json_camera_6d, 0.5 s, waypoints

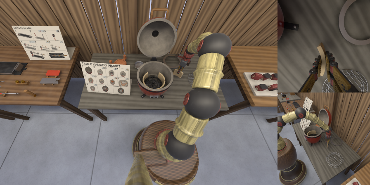R 397 -206 1043, 0 44 90, 55 -75 37, 11. Base. Camera 940, 0 -45 -89
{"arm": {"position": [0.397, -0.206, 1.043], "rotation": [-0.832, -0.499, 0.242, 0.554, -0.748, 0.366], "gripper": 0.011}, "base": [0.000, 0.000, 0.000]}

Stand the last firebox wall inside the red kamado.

{"arm": {"position": [0.370, -0.243, 0.865], "rotation": [-0.928, -0.333, 0.164, 0.371, -0.834, 0.409], "gripper": 0.000}, "base": [0.000, 0.000, 0.000]}
